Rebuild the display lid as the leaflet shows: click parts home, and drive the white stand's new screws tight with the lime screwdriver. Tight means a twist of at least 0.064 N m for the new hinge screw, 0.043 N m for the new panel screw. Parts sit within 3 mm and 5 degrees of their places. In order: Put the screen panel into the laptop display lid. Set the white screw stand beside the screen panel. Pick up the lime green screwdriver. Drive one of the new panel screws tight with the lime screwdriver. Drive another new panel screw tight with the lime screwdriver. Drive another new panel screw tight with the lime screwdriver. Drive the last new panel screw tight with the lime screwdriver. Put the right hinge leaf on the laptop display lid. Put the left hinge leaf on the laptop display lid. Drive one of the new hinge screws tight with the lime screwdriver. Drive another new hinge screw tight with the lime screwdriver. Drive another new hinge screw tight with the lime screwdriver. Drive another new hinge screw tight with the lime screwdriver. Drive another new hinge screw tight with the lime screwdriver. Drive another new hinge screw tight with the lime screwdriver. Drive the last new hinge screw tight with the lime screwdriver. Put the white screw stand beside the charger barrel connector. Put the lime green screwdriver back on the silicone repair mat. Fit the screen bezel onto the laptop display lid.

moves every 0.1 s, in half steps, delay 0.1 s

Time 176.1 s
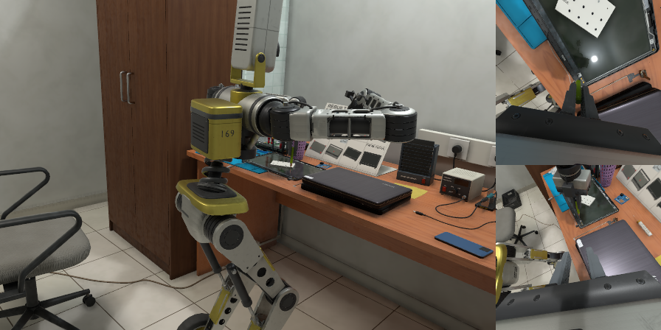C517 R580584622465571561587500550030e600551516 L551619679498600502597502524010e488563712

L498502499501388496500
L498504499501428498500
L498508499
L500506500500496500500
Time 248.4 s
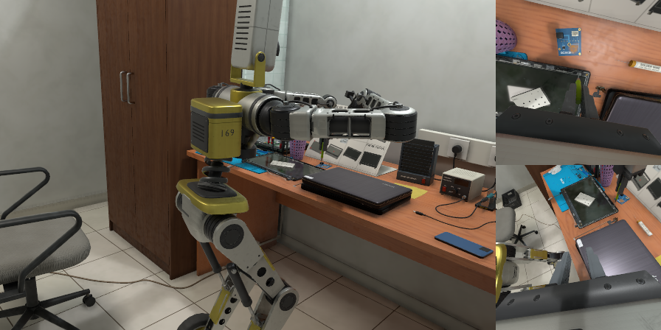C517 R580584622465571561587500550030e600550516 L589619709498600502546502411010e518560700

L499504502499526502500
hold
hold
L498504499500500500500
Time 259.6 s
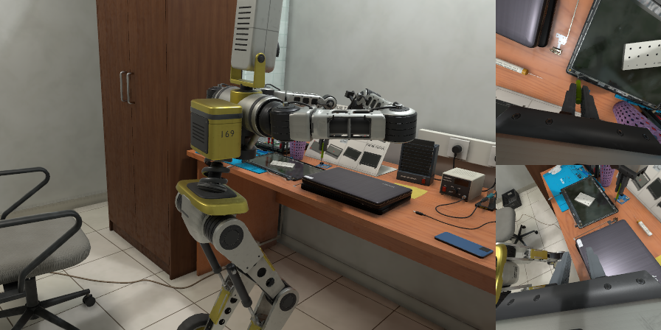C517 R580584622465571561587500550030e600551516 L589619709498600502435497576010e518560700

L500504500497622503500
L500504500497622501500
L500504500497622501500
L500504500497622503500
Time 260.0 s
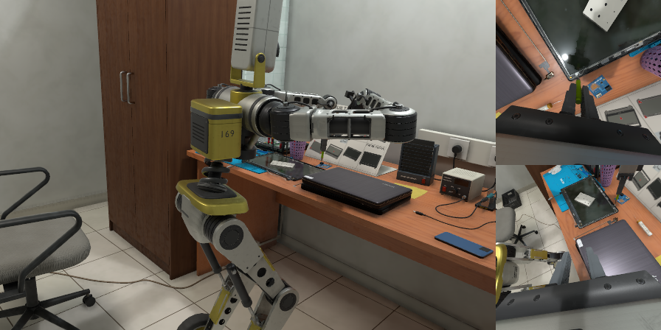C517 R580584622465571561587500550030e600551516 L589619709498600502519498598010e518560700

L500504500497622503500
L500504500497622501500
L498504499497622501500
L498504499497622503500
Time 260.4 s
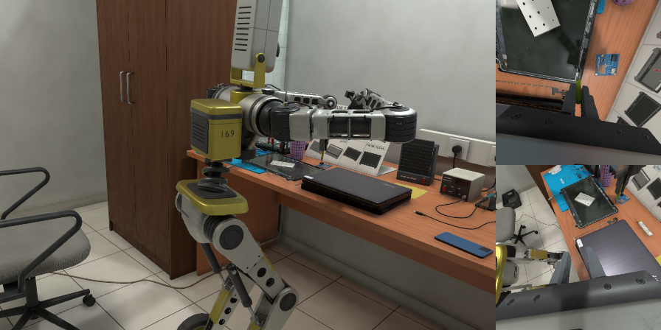C517 R580584622465571561587500550030e600551516 L589619709498600502589501546010e518560700

L500504500497620503500
L500504500497620503500
L500504500497622501500
L500504500497622501500
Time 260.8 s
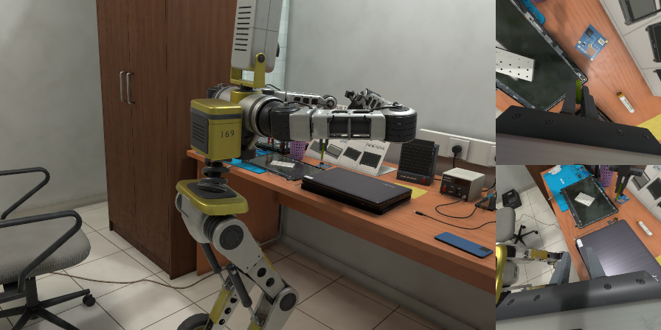C517 R580584622465571561587500550030e600551516 L589619709498600502591502459010e518561700

L500504500497622503500
L498504499499612504500
L498504499499570502500
L499504502500526500500
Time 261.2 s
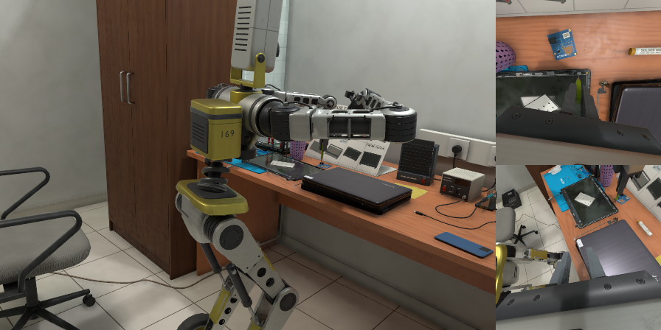C517 R580584622465571561587500550030e600551516 L589619709498600502532503405010e518561700

hold
hold
L500498500500490500500
L500494500500474500500
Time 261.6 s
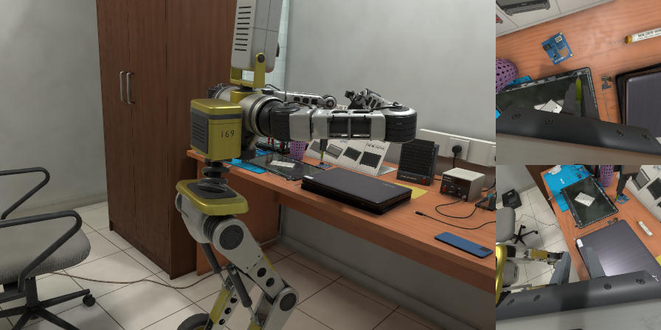C517 R580584622465571561587500550030e600551516 L589619709498600502527502404010e518561700

L500490500500446500500
L502488501503418499500
L502490501503396499500e503488499
L502492501503386497500
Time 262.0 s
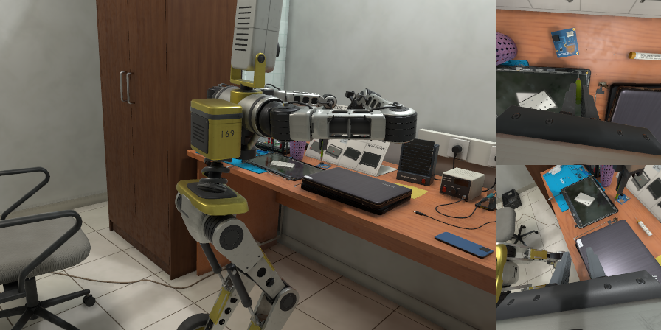C517 R580584622465571561587500550030e600551516 L589618709498600502568503427010e518559700

L500492500503382497500
L500492500501380496500
L500496500501378498500
L500498500503378499500
